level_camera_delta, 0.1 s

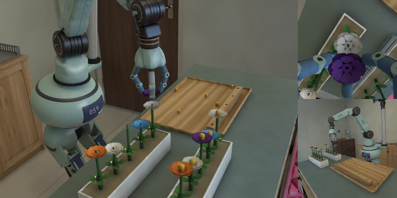R -7 447 904, 1 100 0, 90 -1 -44, 49, tips 0 -33 147, 28 16 147, -29 16 146. Base. Camera 699, -2 46 89, 100 3 0

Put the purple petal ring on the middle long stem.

R473488459499505501485t500502499i496498499m503498499 B500500500
